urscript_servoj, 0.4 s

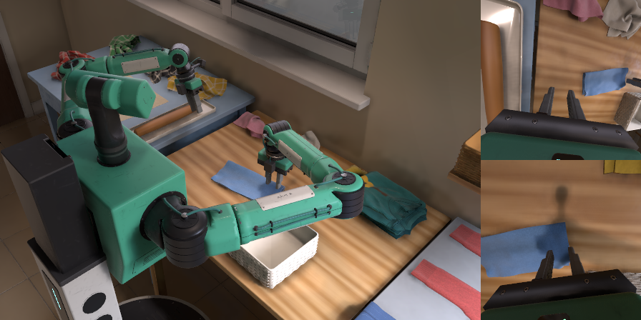R joints 91 26 -98 99 -89 81 -119, 570 -62 60, -1 2 -100, 19 -98 -2, 29. L joints 92 66 -82 107 102 -86 41, 558 327 184, 8 -27 -96, -3 -96 26, 26. Torso joints 514. Base. Camera -335 -861 1114, 54 57 -62, 73 -69 0
servoj([1.5943, 0.4602, -1.7132, 1.7208, -1.5575, 1.4219, -2.0751]) # right
rq_move(187) # right
servoj([1.6100, 1.1511, -1.4254, 1.8689, 1.7828, -1.4975, 0.7087]) # left
rq_move(194) # left
set_torso([0.514])
set_base([0.000, 0.000, 0.0000])

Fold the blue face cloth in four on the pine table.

servoj([1.5439, 0.4957, -1.7158, 1.7230, -1.5826, 1.3576, -2.0851]) # right
